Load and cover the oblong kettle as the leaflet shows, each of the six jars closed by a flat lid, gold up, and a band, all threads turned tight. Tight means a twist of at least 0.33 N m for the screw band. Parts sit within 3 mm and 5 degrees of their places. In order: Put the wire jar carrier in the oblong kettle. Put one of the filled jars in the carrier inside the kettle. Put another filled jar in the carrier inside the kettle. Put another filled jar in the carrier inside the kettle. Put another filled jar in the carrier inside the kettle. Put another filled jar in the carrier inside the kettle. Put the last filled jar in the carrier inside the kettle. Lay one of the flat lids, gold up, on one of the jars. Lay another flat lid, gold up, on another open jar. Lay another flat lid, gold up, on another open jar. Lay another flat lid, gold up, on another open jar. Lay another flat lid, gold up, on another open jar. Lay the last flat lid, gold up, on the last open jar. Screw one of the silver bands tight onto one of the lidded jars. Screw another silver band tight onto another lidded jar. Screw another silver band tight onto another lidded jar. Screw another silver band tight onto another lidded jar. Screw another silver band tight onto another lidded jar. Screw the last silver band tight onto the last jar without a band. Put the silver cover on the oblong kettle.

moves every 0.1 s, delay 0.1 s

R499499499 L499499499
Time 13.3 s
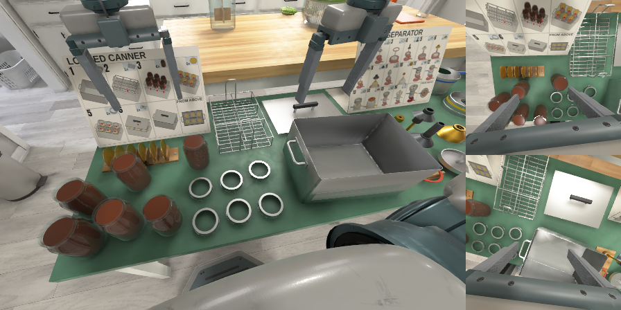C553 R557565347500600500595500532128e628487302 L452563337500600500595500532128e381508292

hold
L499500499
Re499496504 Le499499502
R500500498e500493505 Le498496502
Re500490506 Le498494503
Re500488507 L500500498e497493503
Re500486508 Le497492504
Re500484509 Le497491504
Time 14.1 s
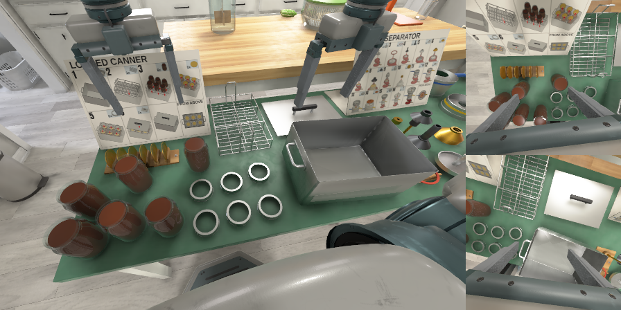C553 R557569347500600500595500532128e629488303 L452567337500600500595500532128e380510293

Re500482510 Le496489504
Re499481511 Le496489505
Re499480512 Le496488505
Re498479513 Le496488505
R499499499e498479513 Le497487505
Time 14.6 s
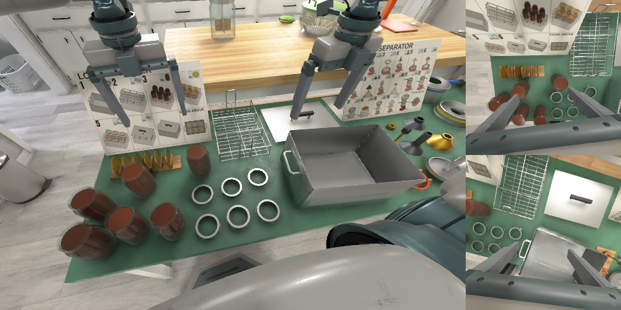C553 R557578347500600500595500532128e629491306 L452576337500600500595500532128e379515294

Re498479513 Le497488505
Re497479513 Le497487505
Re497479513 Le497488505
Re497480513 L499499499e498488504
Re497482512 Le498489504
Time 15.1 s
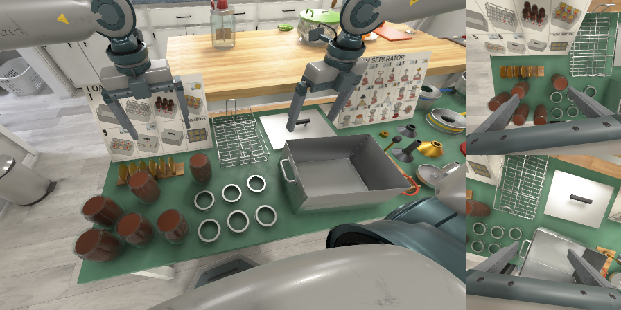C553 R557590347500600500595500532128e628495310 L452588337500600500595500532128e378521296

R500498498e497484511 Le498491503
Re497486510 Le499492503
Re497488509 Le499493503
hold
Re497493506 L500498498e500496502
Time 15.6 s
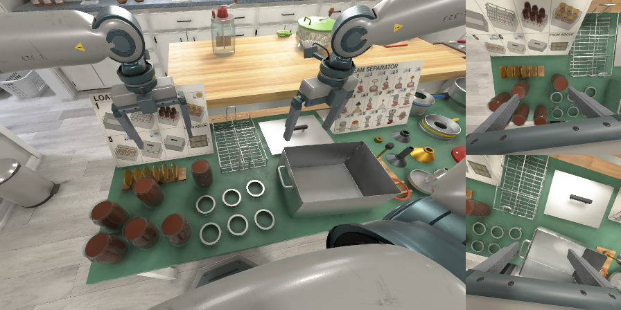C553 R557599347500600500595500532128e628498314 L452597337500600500595500532128e377526297

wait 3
L499499499
hold
hold
B500499500
B498495499
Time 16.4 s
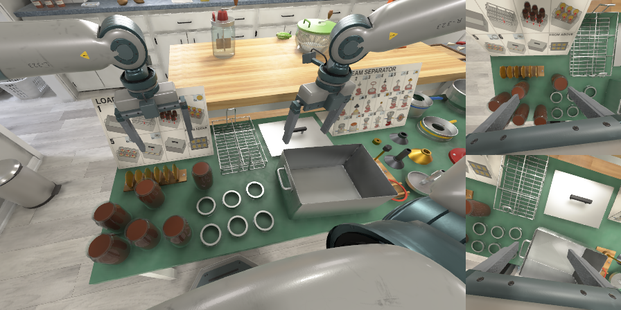C553 R557601347500600500595500532128e628498315 L452600337500600500595500532128e377528297

B496487498
B493478497
B491470496
B488462494
B486455493
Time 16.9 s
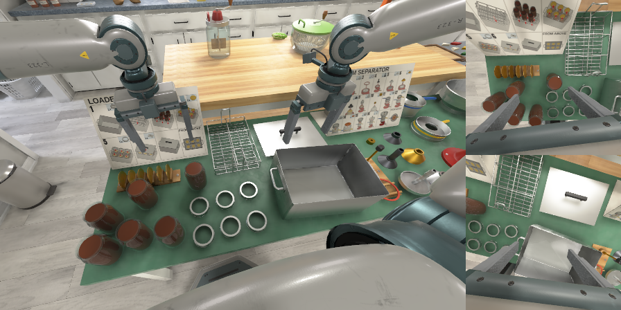C553 R558601347500600500595500532128e629498314 L452600337500600500595500532128e378528297

B483448492
B482443491
B480438491
B479434490
R500499499 B478431490
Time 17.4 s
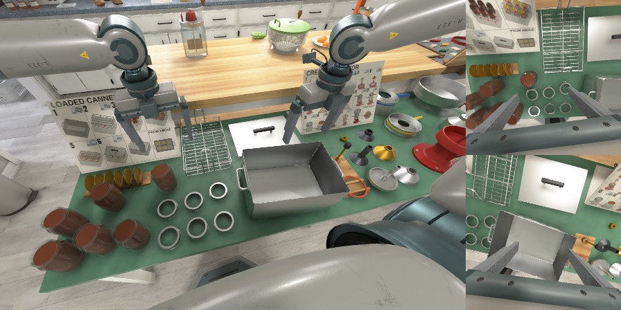C553 R557601347500600500595500532128e628498315 L452600337500600500595500532128e377528297

B478429489
B477428489
B477428489
B477430489
B478433490
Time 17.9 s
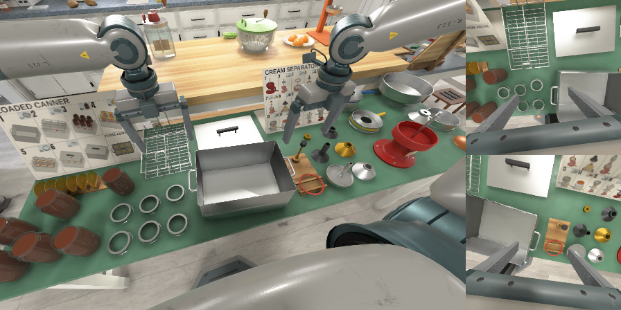C553 R557601347500600500595500532128e628498314 L452600337500600500595500532128e377528297

B480436490
B481440491
B483445492
B484451493
B487458493
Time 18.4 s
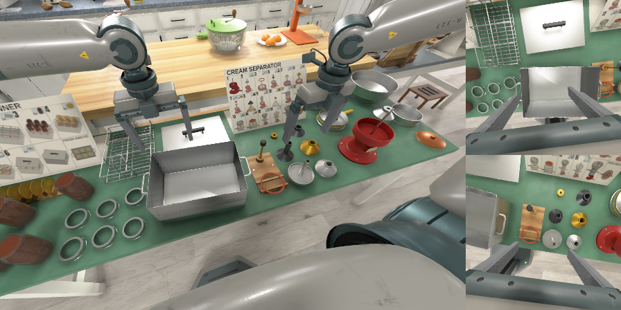C553 R557601347500600500595500532128e627498315 L451600337500600500595500532128e376528297

B489466494
B492474496
B494482498
B497490499
hold
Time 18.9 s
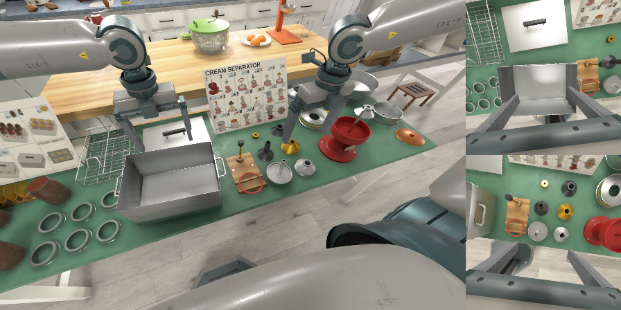C553 R556601347500600500595501532128e626498315 L451600337500600500595500532128e376528297

hold
hold
hold
hold
L479499508
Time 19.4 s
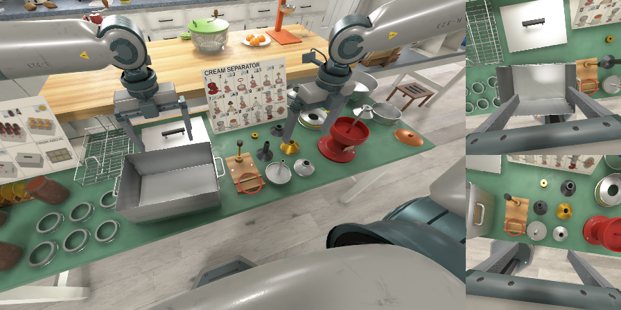C553 R557601347500600500595500532128e628498315 L452600337500600500595500532128e377528297

L456500517
L436504525
L428509527500500500480
L427513528
L427515529500500500460e477515480
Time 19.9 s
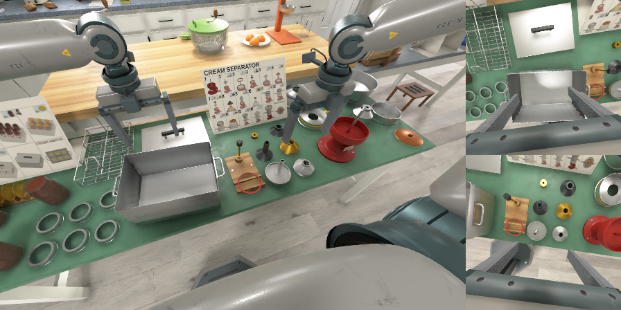C553 R557601347500600500595500532128e628498315 L437601344500600499595500532119e370531291

L427517529501500501460
L427518529501500501466
L427519529
L427519529
L427520529
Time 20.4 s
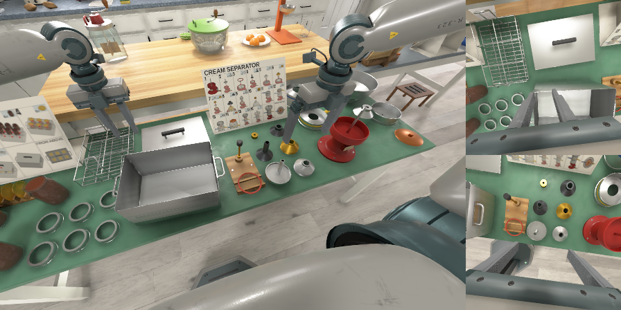C553 R557601347500600500595500532128e628498314 L409607355500600499595500532045e362537284

L428521529
L428521529
L429523529
L429523529
L431526528
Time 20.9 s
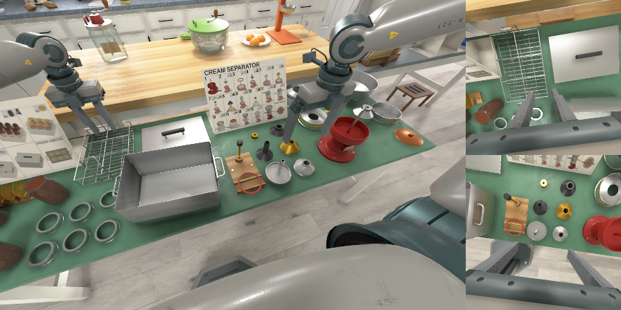C553 R557601347500600500595500532128e628498314 L382615366500600499595500532045e361543284

L439530525
L451535520
L468537513
L483536507
L494527503
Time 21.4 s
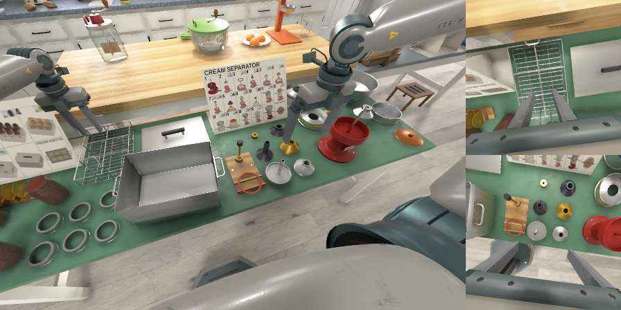C553 R557601347500600500595500532128e628498314 L360627375501600499595500532045e367551291

hold
hold
hold
hold
hold
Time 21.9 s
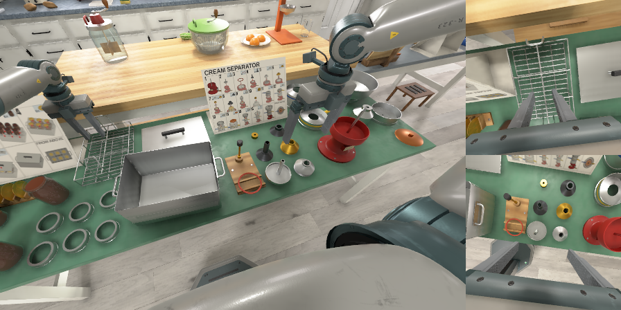C553 R557601347500600500595500532128e628498314 L358634376500600500595500532045e368555292

hold
hold
L500498498
L500498497
hold
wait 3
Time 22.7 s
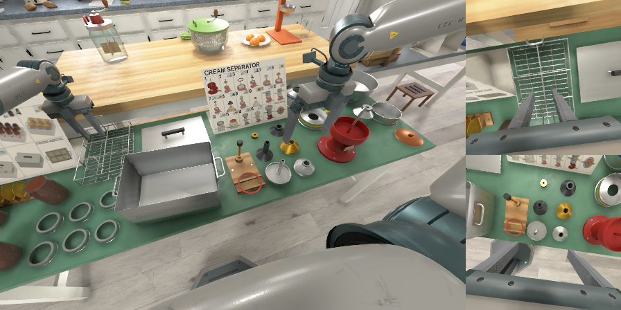C553 R557601347500600500595500532128e628498314 L358634376500600500595500532045e368555292

L500515499
L500531499
L500544498
L500547498
L500543498
L501537498
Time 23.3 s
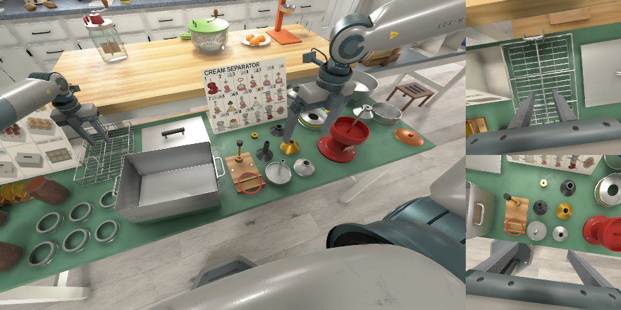C553 R557601347500600500595500532128e628498314 L358644376500600500595500532045e369561293

L501525499
hold
hold
hold
hold
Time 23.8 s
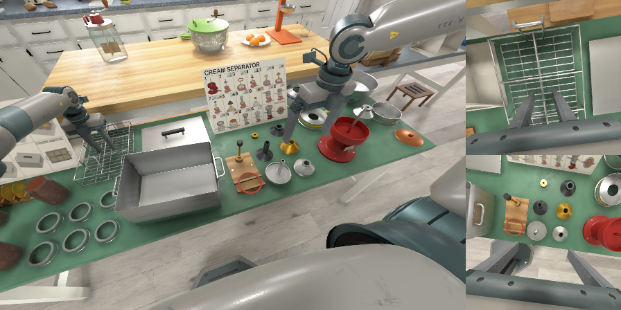C553 R557601347500600500595500532128e628498314 L358654376500600500595500532045e372567294

L500499498500500499460
L500499498500500499460
L500499498500500500473
hold
hold
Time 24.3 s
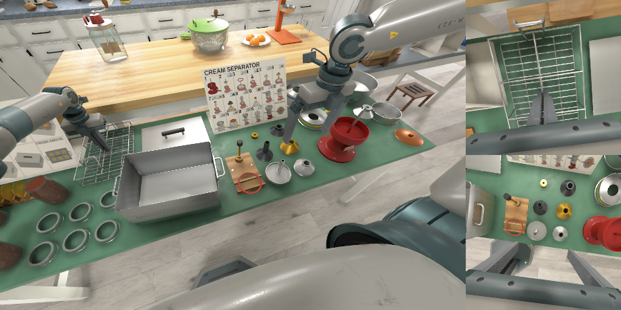C553 R557601347500600500595500532128e628498314 L358655376500600500595500532003e372567294

hold
L500478499
L500457499e494473497
L500436499e491463497
L500426498
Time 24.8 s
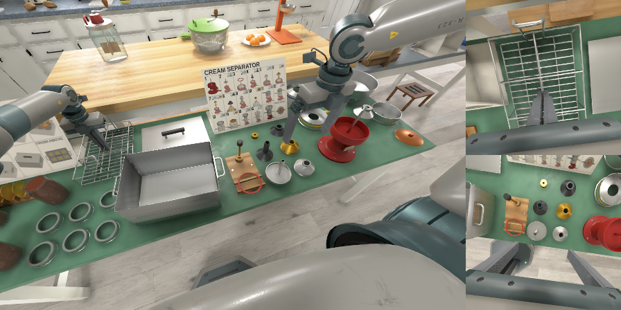C553 R557601347500600500595500532128e628498314 L358651376500600500595500532003e371565293

L501425498
L502427498
L509432494
L520438488
L534449480
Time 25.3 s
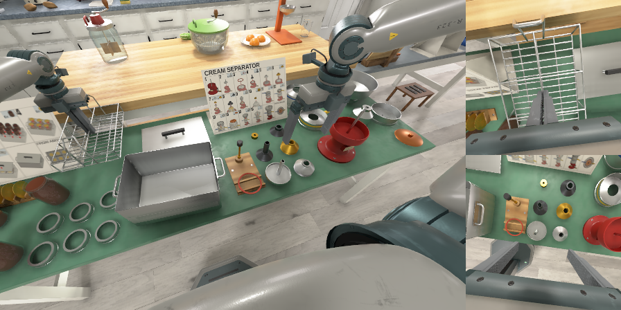C553 R557602347500600500595500532128e628498314 L358625376500600500595500532003e367550291

L546460473500499499500
L554470469500497499500
L558477467500493499500
L559482467500485499500e491486487
L558485468500477499500e495488492
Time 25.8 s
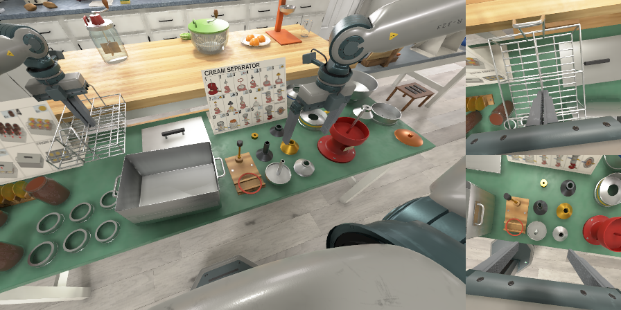C553 R557601347500600500595500532128e628498314 L375610367499600500594501535003e360541283

L557487468499471499500e498488495
L556490468499468499500e500488497
L557491468499468499500
L557493468500467499500
L557493469500467499500
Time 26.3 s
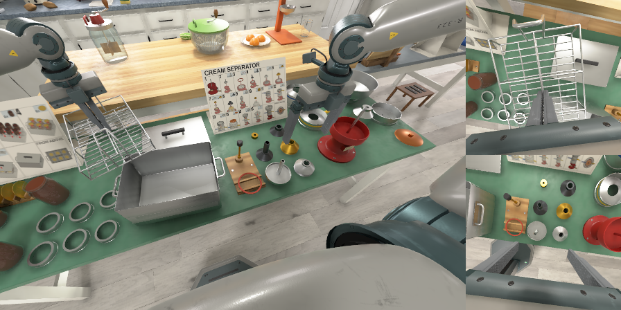C553 R557601347500600500595500532128e628498314 L396605356499600500576500565003e358535279

L557495469500467499500
L557496469500467499500
L557498469500467499500
L556499468500467499500
L556501468499467499500e517491517
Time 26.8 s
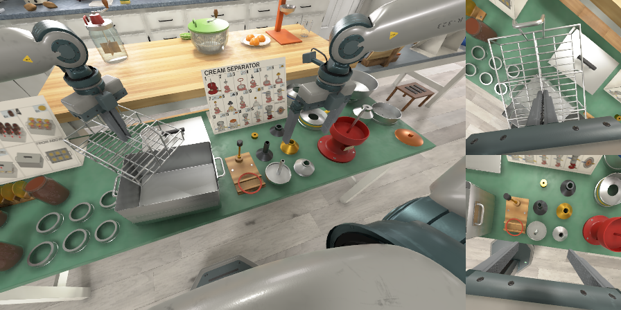C553 R557601347500600500595500532128e628498314 L417603345499600501540500591003e361532281

L556504468499468499500e519491519
L555508469499468499500
L551516471500468499500
L545522475500469499500
L531519481500477499500
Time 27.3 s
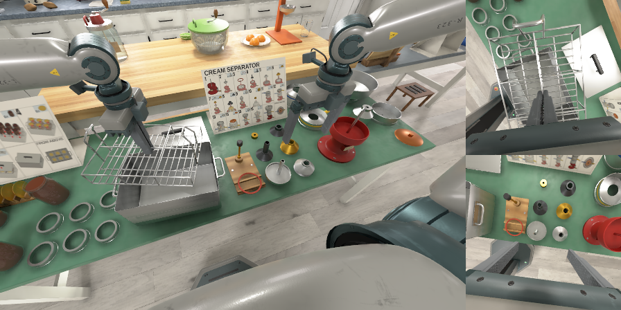C553 R557601347500600500595500532128e628498315 L439606334500600500498500600003e367529288

L518512489
L507504494500494500500
L502500497500498500500
hold
hold
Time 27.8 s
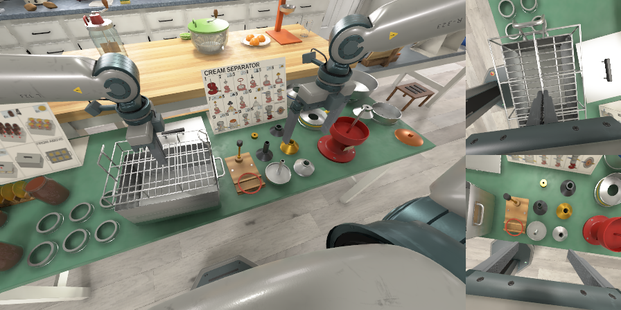C553 R557601347500600500595500532128e628498314 L447612329500600500477500597003e371530292

L500505499
L499513499
L499519499
L499521499
L500524499e501514504
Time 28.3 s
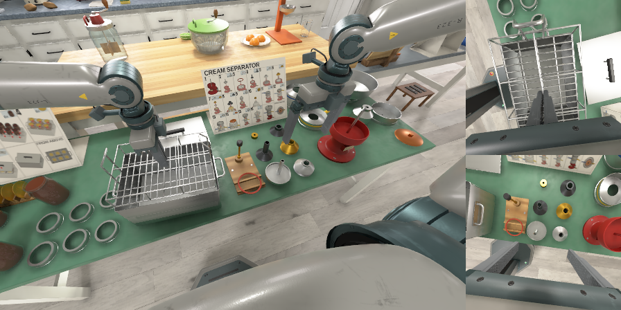C553 R557601347500600500595500532128e628498314 L447616329500600500477500597003e371533293

L500528498e502518505
L500534499e503520506
L500539499e501525505
L499543499e502528505
L499545498e503531505
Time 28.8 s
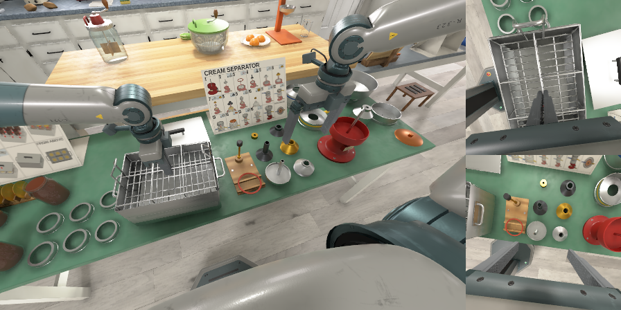C553 R557601347500600500595500532128e628498315 L447629329500600500477500597003e372540295

L499545498e504531505
L500544498e503529505
L500541499
L499537498
L499530499
